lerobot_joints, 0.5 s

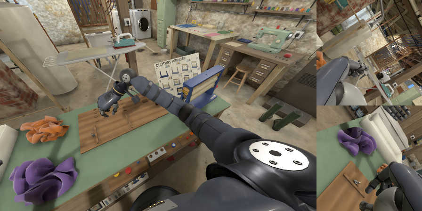R joints 57 15 -44 90 77 -81 -51, 538 36 168, 21 16 -96, -21 97 12, 7, tips 15 31 124, 16 63 125, 6 44 74, -10 40 66, -21 39 60. L joints -22 14 42 138 81 -37 56, 414 341 290, 67 -72 17, -73 -68 -3, 96, tips 15 12 123, 21 -106 124, 4 -106 125, -13 -107 122, -28 -104 102. Torso joints 650. Base. Head -26 46. Camera 123 -35 583, 63 -30 -72, -43 -90 0
{"right_j1.pos": 56.6, "right_j2.pos": 15.0, "right_j3.pos": -44.1, "right_j4.pos": 89.5, "right_j5.pos": 77.4, "right_j6.pos": -81.3, "right_j7.pos": -50.8, "right_grip.pos": 8, "right_thumb_x.pos": 14.9, "right_thumb_y.pos": 30.9, "right_thumb_z.pos": 124.1, "right_index_x.pos": 15.5, "right_index_y.pos": 62.5, "right_index_z.pos": 125.3, "right_middle_x.pos": 6.2, "right_middle_y.pos": 43.9, "right_middle_z.pos": 74.2, "right_ring_x.pos": -9.8, "right_ring_y.pos": 40.0, "right_ring_z.pos": 66.1, "right_little_x.pos": -21.3, "right_little_y.pos": 39.4, "right_little_z.pos": 59.6, "left_j1.pos": -21.9, "left_j2.pos": 13.8, "left_j3.pos": 42.0, "left_j4.pos": 138.5, "left_j5.pos": 80.8, "left_j6.pos": -37.0, "left_j7.pos": 55.8, "left_grip.pos": 100, "left_thumb_x.pos": 15.0, "left_thumb_y.pos": 12.0, "left_thumb_z.pos": 123.1, "left_index_x.pos": 21.1, "left_index_y.pos": -105.6, "left_index_z.pos": 124.2, "left_middle_x.pos": 4.0, "left_middle_y.pos": -106.2, "left_middle_z.pos": 125.3, "left_ring_x.pos": -12.5, "left_ring_y.pos": -106.9, "left_ring_z.pos": 121.5, "left_little_x.pos": -28.1, "left_little_y.pos": -104.4, "left_little_z.pos": 102.2, "t1.pos": 649.9, "forward.pos": 0.0, "left.pos": 0.0, "turn_left.pos": 0.0, "pan.pos": -25.8, "tilt.pos": 45.7}

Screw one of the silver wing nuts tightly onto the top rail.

{"right_j1.pos": 58.5, "right_j2.pos": 0.2, "right_j3.pos": -52.9, "right_j4.pos": 72.3, "right_j5.pos": 71.9, "right_j6.pos": -74.3, "right_j7.pos": -67.9, "right_grip.pos": 8, "right_thumb_x.pos": 14.5, "right_thumb_y.pos": 30.9, "right_thumb_z.pos": 124.0, "right_index_x.pos": 14.9, "right_index_y.pos": 62.3, "right_index_z.pos": 125.3, "right_middle_x.pos": 6.1, "right_middle_y.pos": 43.5, "right_middle_z.pos": 73.8, "right_ring_x.pos": -9.9, "right_ring_y.pos": 40.1, "right_ring_z.pos": 65.8, "right_little_x.pos": -21.1, "right_little_y.pos": 39.4, "right_little_z.pos": 59.7, "left_j1.pos": -21.9, "left_j2.pos": 13.8, "left_j3.pos": 42.0, "left_j4.pos": 138.5, "left_j5.pos": 80.8, "left_j6.pos": -37.0, "left_j7.pos": 55.8, "left_grip.pos": 100, "left_thumb_x.pos": 15.0, "left_thumb_y.pos": 12.0, "left_thumb_z.pos": 123.1, "left_index_x.pos": 21.1, "left_index_y.pos": -105.6, "left_index_z.pos": 124.2, "left_middle_x.pos": 4.0, "left_middle_y.pos": -106.2, "left_middle_z.pos": 125.3, "left_ring_x.pos": -12.6, "left_ring_y.pos": -106.9, "left_ring_z.pos": 121.5, "left_little_x.pos": -28.1, "left_little_y.pos": -104.4, "left_little_z.pos": 102.2, "t1.pos": 649.9, "forward.pos": 0.0, "left.pos": 0.0, "turn_left.pos": 0.0, "pan.pos": -25.7, "tilt.pos": 45.7}
